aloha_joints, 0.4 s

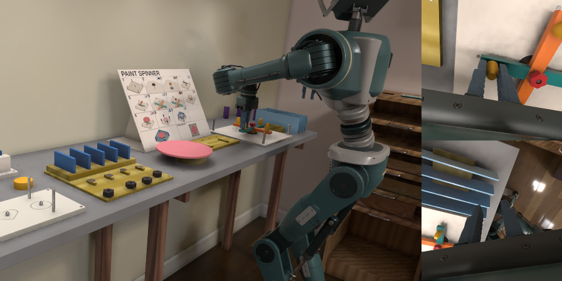R joints 67 98 -63 133 -85 90 96, 286 -379 179, 0 0 -100, -87 -50 0, 29. L joints 70 11 -85 92 -110 92 80, 410 -24 56, 0 0 -100, 0 -100 0, 18. Torso joints 390. Base. Camera -350 1370 389, 53 -81 -25, -81 -57 10
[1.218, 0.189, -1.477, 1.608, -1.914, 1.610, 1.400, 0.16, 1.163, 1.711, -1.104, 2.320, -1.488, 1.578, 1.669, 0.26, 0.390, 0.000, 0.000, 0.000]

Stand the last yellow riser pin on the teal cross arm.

[1.218, 0.189, -1.478, 1.607, -1.914, 1.609, 1.399, 0.27, 1.162, 1.711, -1.104, 2.321, -1.489, 1.577, 1.669, 0.26, 0.390, 0.000, 0.000, 0.000]
